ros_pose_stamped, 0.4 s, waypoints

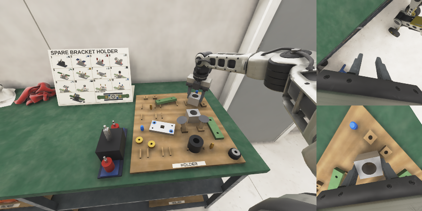R 554 -400 858, 0 0 -100, -77 -64 0, 57. L 292 435 978, 0 0 -100, -92 -40 0, 36. Base. Head -20 40. Camera 120 -30 1256, 72 -26 -65, -34 -94 0
right_pose: {position: {x: 0.5543, y: -0.4001, z: 0.8582}, orientation: {x: -0.906, y: 0.424, z: -0.001, w: 0.001}}
right_gripper: {position: 0.0575}
left_pose: {position: {x: 0.2917, y: 0.4349, z: 0.9777}, orientation: {x: -0.836, y: 0.548, z: 0.001, w: 0.001}}
left_gripper: {position: 0.0359}
base: {forward: 0.0000, left: 0.0000, turn_left: 0.000}
head: {pan: -0.350, tilt: 0.701}

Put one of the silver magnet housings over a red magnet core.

right_pose: {position: {x: 0.5397, y: -0.3155, z: 0.8908}, orientation: {x: -0.930, y: 0.368, z: -0.002, w: 0.002}}
right_gripper: {position: 0.0475}
left_pose: {position: {x: 0.2911, y: 0.4354, z: 0.9778}, orientation: {x: -0.836, y: 0.548, z: 0.001, w: 0.001}}
